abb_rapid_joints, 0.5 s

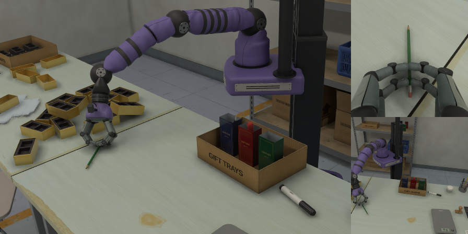R joints -42 74 -8 44 44 47 17, 592 562 10, 3 54 -84, 100 -5 0, 0, tips 18 -8 130, 18 5 130, -18 9 131, -18 -9 131. Torso joints 468. Camera 113 1872 763, 14 -89 -44, -99 -12 -8
MoveAbsJ [-41.9,73.5,-8.2,43.8,44.4,47.0,17.3], vmax, fine, tool0;
g_MoveTo 0.0;
Set_thumb [18.4,-8.1,129.9];
Set_index [18.4,5.1,130.3];
Set_middle [-18.4,9.3,130.6];
Set_ring [-18.4,-9.1,130.6];
Set_torso [468.0];

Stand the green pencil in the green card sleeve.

MoveAbsJ [-39.0,68.5,-4.4,55.0,46.0,50.1,-2.0], vmax, fine, tool0;
g_MoveTo 0.6;
Set_thumb [18.4,-7.4,129.4];
Set_index [18.4,3.0,129.2];
Set_middle [-18.4,4.9,128.9];
Set_ring [-18.4,-5.0,129.0];
